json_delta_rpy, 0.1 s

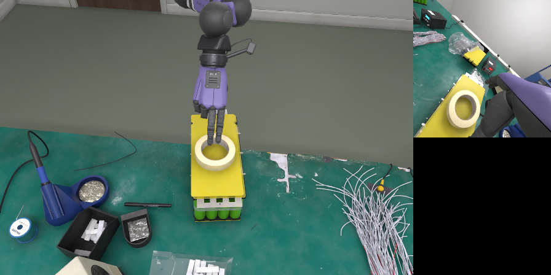R 510 218 273, 0 -1 -100, 100 4 0, 93, tips 17 -19 118, 23 117 113, 3 120 119, -8 27 83, -17 28 73. Base. Camera 1039 248 883, -61 -6 -79, -11 99 1

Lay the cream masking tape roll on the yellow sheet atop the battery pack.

{"done": true}
